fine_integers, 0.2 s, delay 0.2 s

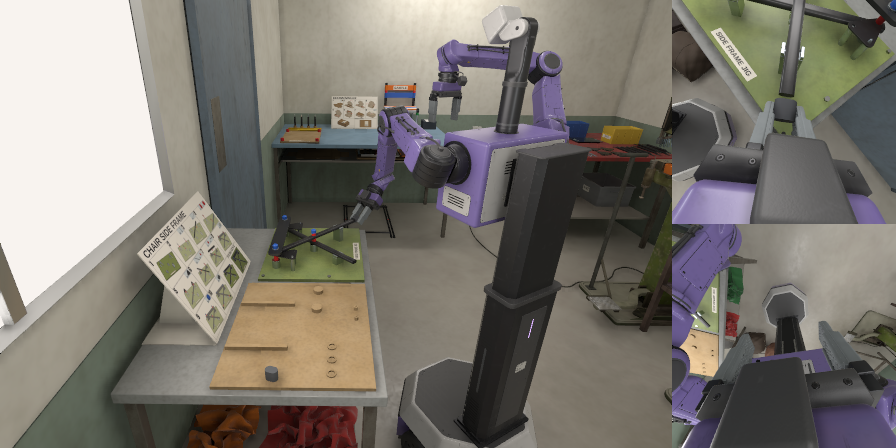R 357 -38 464, 0 0 -100, 0 -100 0, 94. L 487 233 65, -21 70 -68, 96 28 0, 29. Base. Camera -743 992 702, 80 -43 -41, -47 -88 1
35669,-3763,46362,-31414,2,6,9400,48703,23305,6528,-14415,-19320,-6283,2869,0,0,0

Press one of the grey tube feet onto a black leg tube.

35655,-3740,46365,-31414,1,7,9400,48372,24361,6236,-14420,-19327,-6288,19,1,-9,-5
